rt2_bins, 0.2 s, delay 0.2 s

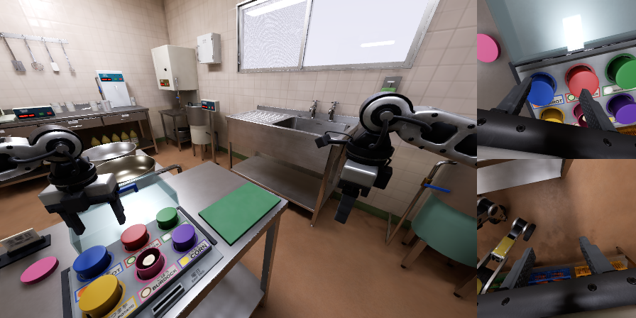R 388 -265 172, 0 0 -100, 71 -70 0, 69. L 430 310 115, 0 0 -100, 29 -96 0, 74. Base. Camera 131 -6 429, 89 -6 -45, -7 -100 0

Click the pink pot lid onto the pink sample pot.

0 128 128 128 128 128 128 95 120 163 125 128 128 139 83 128 128 128
